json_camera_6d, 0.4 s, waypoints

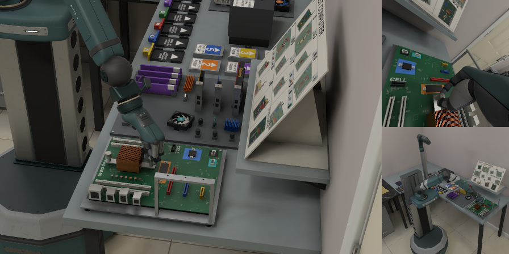R -100 79 1524, -2 80 60, 65 47 -60, 3, tips 12 33 125, 17 58 125, 7 45 70. Base. Camera 1040, 2 -80 -60
{"arm": {"position": [-0.100, 0.079, 1.524], "rotation": [0.762, -0.375, 0.528, 0.647, 0.470, -0.600], "gripper": 0.003, "thumb": [0.012, 0.033, 0.125], "index": [0.017, 0.058, 0.125], "middle": [0.007, 0.045, 0.070]}, "base": [0.000, 0.000, 0.000]}

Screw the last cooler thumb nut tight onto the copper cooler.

{"arm": {"position": [-0.099, 0.078, 1.525], "rotation": [0.762, -0.376, 0.527, 0.647, 0.470, -0.600], "gripper": 0.010, "thumb": [0.016, 0.029, 0.125], "index": [0.016, 0.063, 0.125], "middle": [0.007, 0.045, 0.069]}, "base": [0.000, 0.000, 0.000]}
